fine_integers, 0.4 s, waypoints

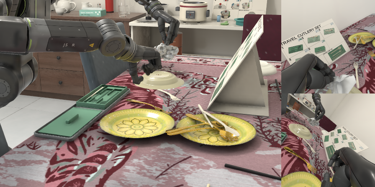R 460 -253 888, 21 27 -94, 58 74 34, 9, tips 18 30 106, 18 64 108, 7 44 74, -10 41 66, -22 39 60. L 538 144 919, -1 -36 -93, -86 48 -18, 0, tips 17 -44 125, 27 -52 126, 6 -41 122, -10 -43 56, -22 -42 51. Base. Camera 479 -1302 1197, -3 95 -32, 100 3 -1
46024,-25326,88789,9672,28264,5023,852,1778,3022,10628,1788,6380,10818,669,4366,7394,-1023,4053,6634,-2164,3913,5956,53803,14376,91911,14360,-25406,4659,0,1704,-4387,12465,2650,-5195,12625,587,-4148,12222,-997,-4306,5585,-2172,-4187,5118,0,0,0

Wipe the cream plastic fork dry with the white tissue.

46030,-25418,88756,9815,28250,4956,824,1809,3013,10549,1787,6378,10812,668,4373,7343,-1025,4051,6646,-2135,3916,5961,49364,13262,87943,11574,-28548,5829,0,1718,-6075,11778,2092,-3977,12218,519,-3880,12044,-1007,-4316,5563,-2124,-4180,5154,4,-16,1
